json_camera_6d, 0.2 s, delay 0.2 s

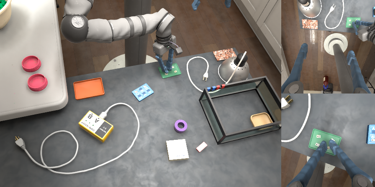R 121 -115 1164, 15 66 74, -71 59 -38, 7. L 283 -356 1014, -4 51 86, -99 12 -12, 124. Camera 959, 4 -51 -86
{"right": {"position": [0.121, -0.115, 1.164], "rotation": [0.684, 0.470, -0.557, -0.714, 0.586, -0.383], "gripper": 0.007}, "left": {"position": [0.283, -0.356, 1.014], "rotation": [0.161, 0.854, -0.494, -0.986, 0.116, -0.119], "gripper": 0.124}}

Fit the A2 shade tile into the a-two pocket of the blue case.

{"right": {"position": [0.086, -0.086, 1.119], "rotation": [0.641, 0.502, -0.580, -0.755, 0.546, -0.362], "gripper": 0.006}, "left": {"position": [0.283, -0.356, 1.014], "rotation": [0.160, 0.854, -0.494, -0.986, 0.116, -0.119], "gripper": 0.124}}
